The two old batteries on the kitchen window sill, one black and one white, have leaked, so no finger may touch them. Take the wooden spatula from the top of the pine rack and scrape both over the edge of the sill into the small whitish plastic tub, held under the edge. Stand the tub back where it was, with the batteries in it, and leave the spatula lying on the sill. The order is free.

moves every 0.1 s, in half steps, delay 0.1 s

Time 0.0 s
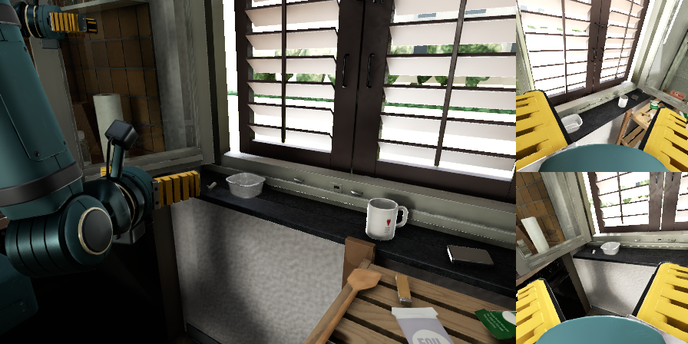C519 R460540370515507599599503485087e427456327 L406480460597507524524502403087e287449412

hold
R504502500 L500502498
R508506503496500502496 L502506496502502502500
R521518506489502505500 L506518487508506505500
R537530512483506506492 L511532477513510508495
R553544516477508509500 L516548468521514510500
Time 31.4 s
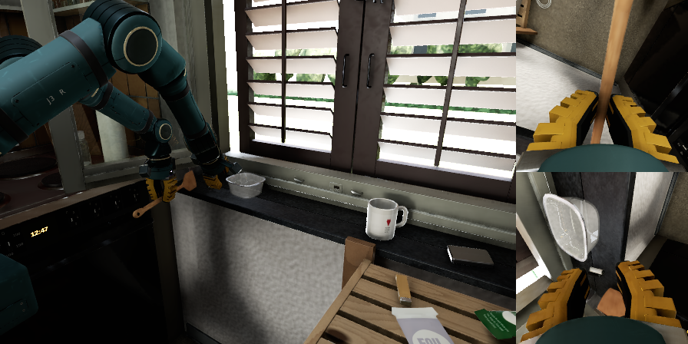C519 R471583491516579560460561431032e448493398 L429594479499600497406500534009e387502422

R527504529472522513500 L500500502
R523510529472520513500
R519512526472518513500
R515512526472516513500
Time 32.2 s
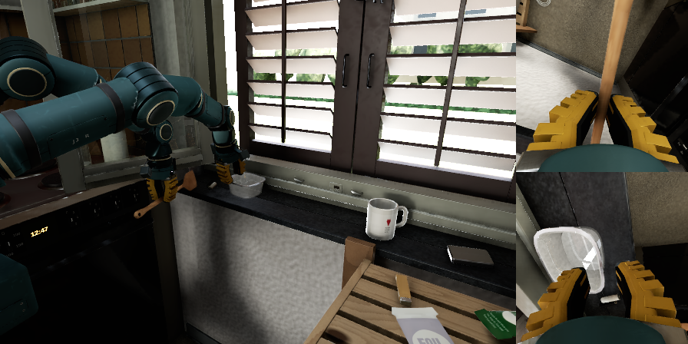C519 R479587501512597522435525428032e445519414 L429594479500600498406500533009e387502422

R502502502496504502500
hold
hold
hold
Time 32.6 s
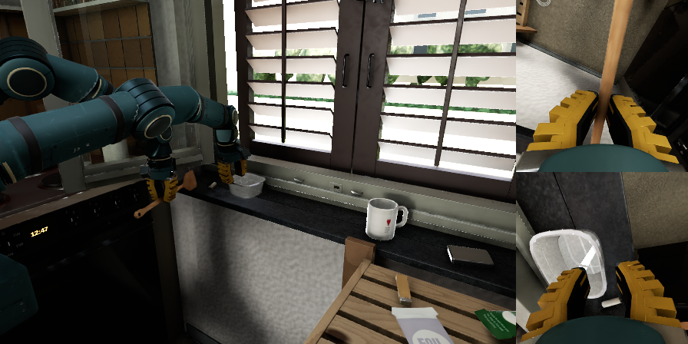C519 R480587502511598519433521429032e444521416 L429594479500600498406500533009e387502422

R502504502
R502510502
R501522506
R503532508
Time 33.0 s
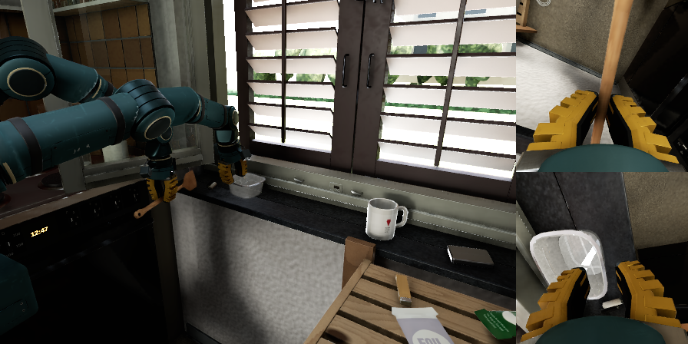C519 R480588502511598519433521429032e443523417 L429594479500600498406500533009e387502422

R503538508
R503534508
R503526506
R502516504
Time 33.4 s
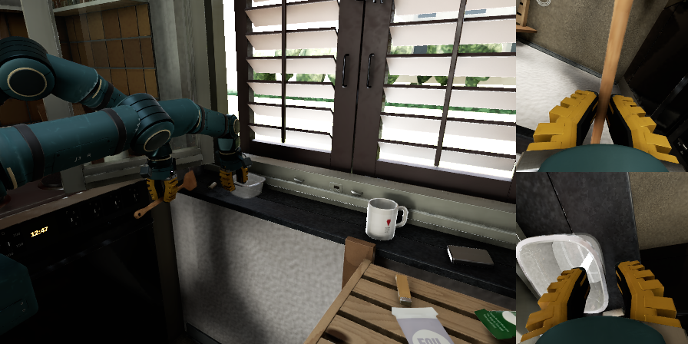C519 R481596504511598519433521429032e441531419 L429594479500600498406500533009e387502422

hold
hold
R500500500500500500468
hold
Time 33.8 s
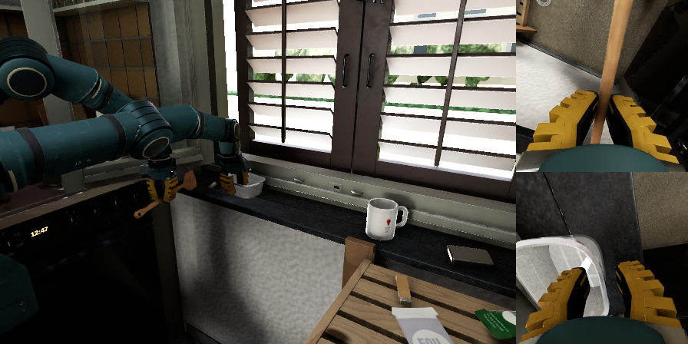C519 R481597504511598519433521429032e441532420 L429594479500600498406500533009e387502422

hold
hold
hold
hold
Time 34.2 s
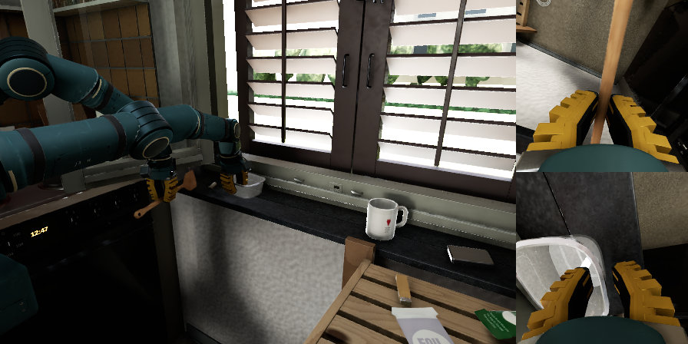C519 R481597504511598519433521428003e441532420 L429594479500600498406500533009e387502422

hold
hold
hold
hold
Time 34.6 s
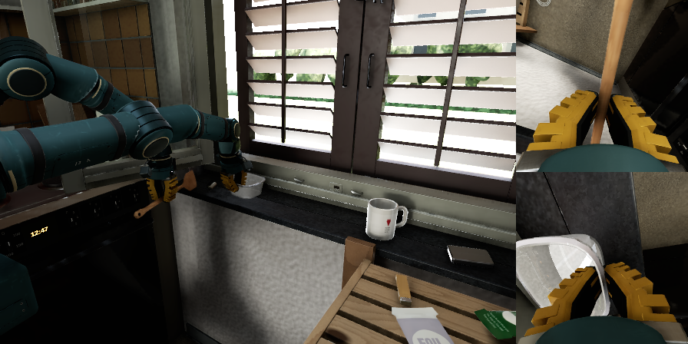C519 R481597504511598519433521429001e441532420 L429594479500600498406500533009e387502422

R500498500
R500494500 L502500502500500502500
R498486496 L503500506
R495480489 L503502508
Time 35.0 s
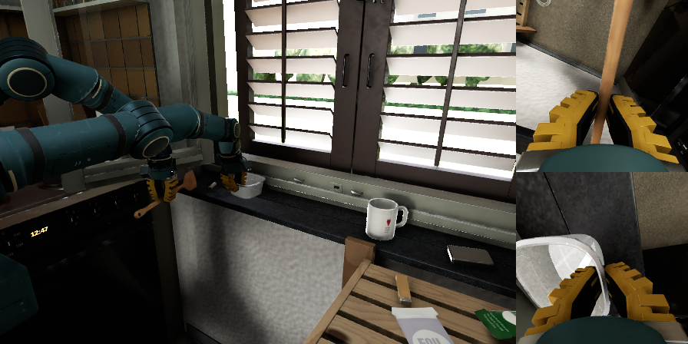C519 R481596504511598519433521429001e441531419 L429594479499600498406500533009e387502422

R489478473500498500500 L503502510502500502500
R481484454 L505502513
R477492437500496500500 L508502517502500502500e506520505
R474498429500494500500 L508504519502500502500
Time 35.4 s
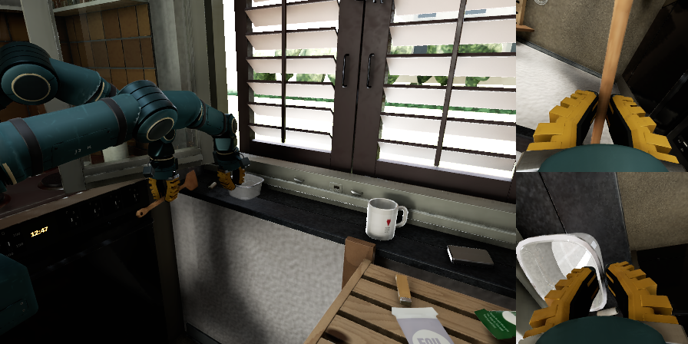C519 R478593497511598519434522428011e448516410 L430595482497600498406498533009e388505424

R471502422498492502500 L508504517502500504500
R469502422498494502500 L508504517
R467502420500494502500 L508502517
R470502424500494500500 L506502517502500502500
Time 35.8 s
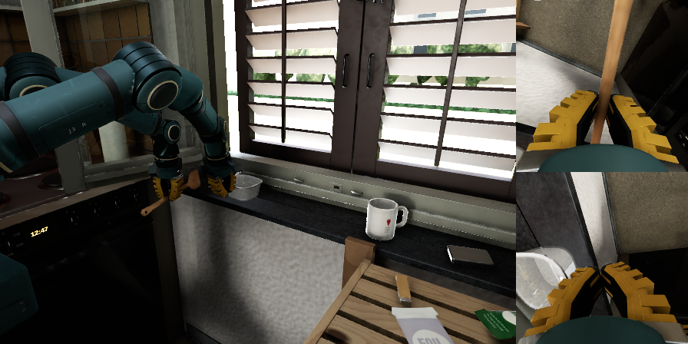C519 R472593481510598520437521425000e452501399 L432596485495600499406496533009e388510426

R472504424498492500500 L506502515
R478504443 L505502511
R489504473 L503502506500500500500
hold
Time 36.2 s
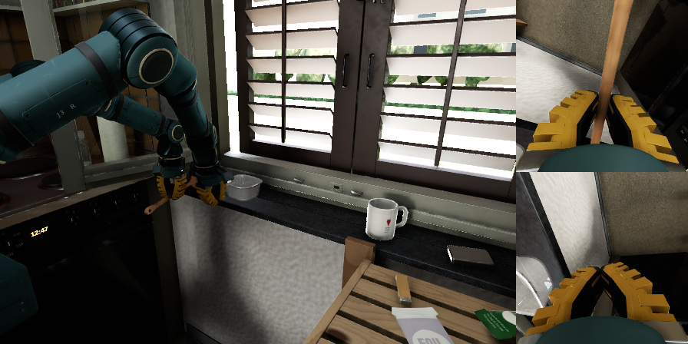C519 R467593468509598520441521422000e453493392 L433596488494600499406495533009e388513428

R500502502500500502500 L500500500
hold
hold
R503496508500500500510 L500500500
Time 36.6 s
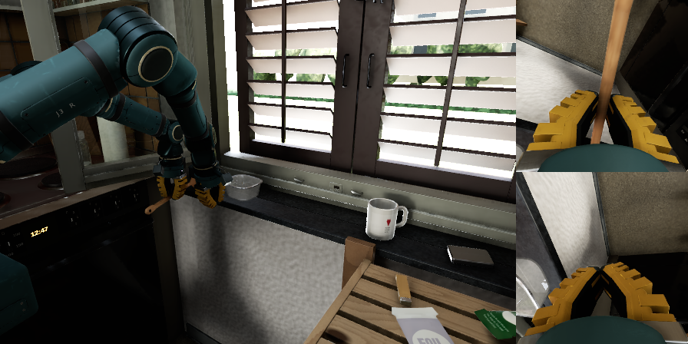C519 R467593468509598520440521423000e453494392 L433596488494600499406495533009e388513428

R506492521500502500516
R511486542500504500500
R516482556498506500527
R519478567498508500500
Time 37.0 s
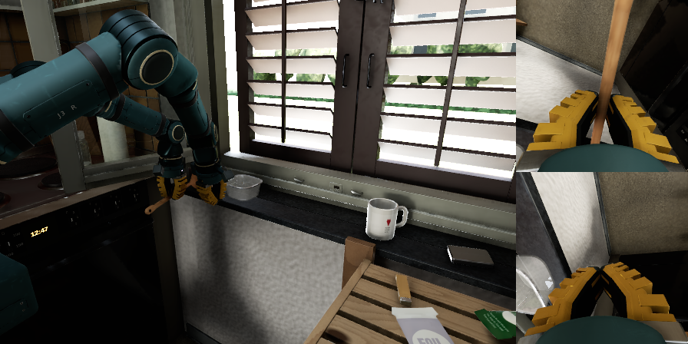C519 R468591474509598519439521424000e452497396 L433596488494600499406495533009e388513428

R519478567500508498531
R519484565
R521492561500502500500
R524500557500502500500
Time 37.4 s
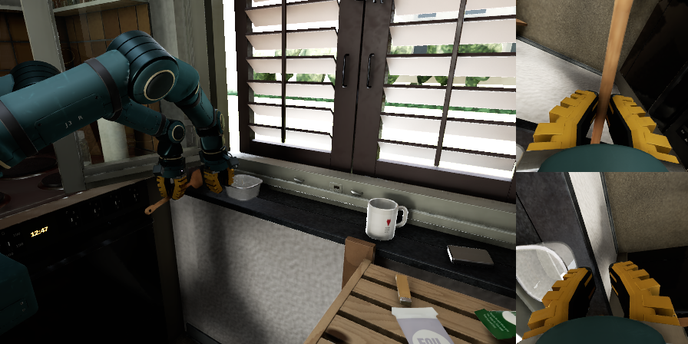C519 R473588487510598518436521426033e450506405 L433596488494600499406495533009e388513428

R522506553
R517516542
R513526530 L500500500
R510534517
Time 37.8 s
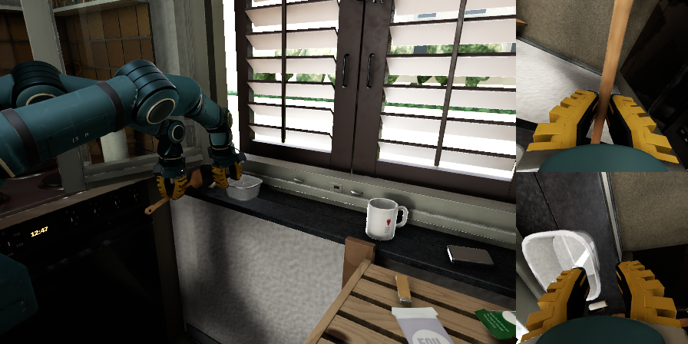C519 R477590497510598518435520427033e447517412 L433596488494600499406495533009e388513428

R505536511
R504530504
R502518502
hold
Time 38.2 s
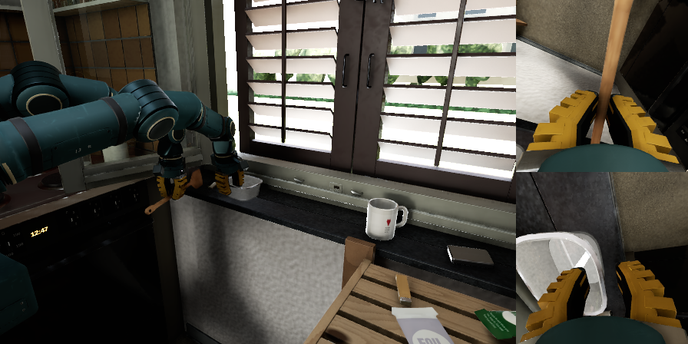C519 R478596499511598518435521427033e446523414 L433596488494600499406495533009e388513428

hold
R500500500
R500502500500500500467
hold
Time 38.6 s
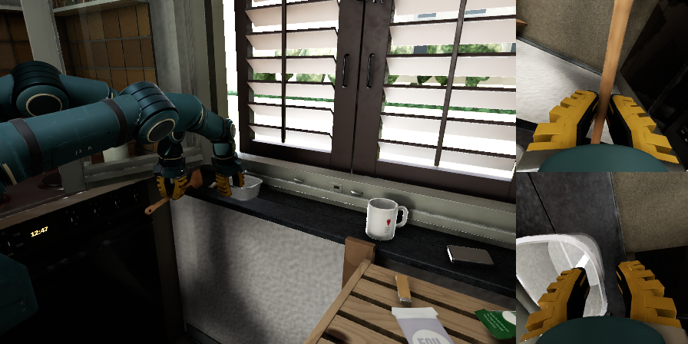C519 R478597499511598518435521427033e446523414 L433596488494600499406494533009e388513428

R500500500
hold
hold
hold
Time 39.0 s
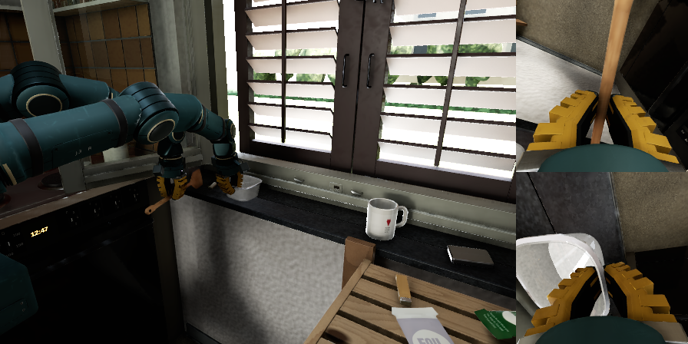C519 R478597499511598518435521427001e446523415 L433596488494600499406494533009e388513428

hold
hold
R500496500
R500492500
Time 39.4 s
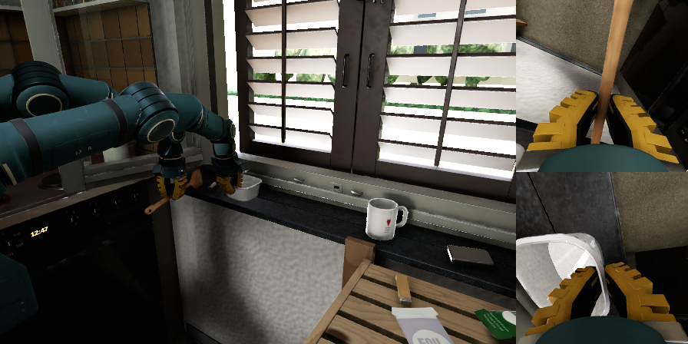C519 R478597499511598518435521427001e446523414 L433596488494600499406494533009e388513428

R498484498
R496480498
R498480498
R498488498
